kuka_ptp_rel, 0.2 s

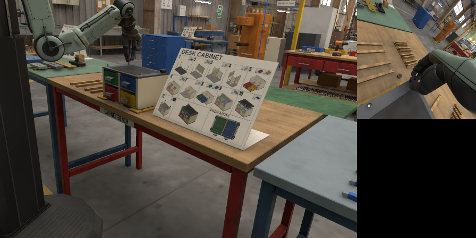R joints -47 2 123 30 -97 -40, 283 388 1044, -1 5 -100, -15 99 5, 18, tips 20 34 149, 32 72 150, 9 71 149, -13 52 67. Torso joints 793. Base. Camera 885 -851 1233, -24 91 -34, 96 28 6

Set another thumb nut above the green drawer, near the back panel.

PTP_REL {A1 0.00, A2 -0.32, A3 -0.52, A4 -0.05, A5 0.73, A6 -0.43}
GRIP(3.1)
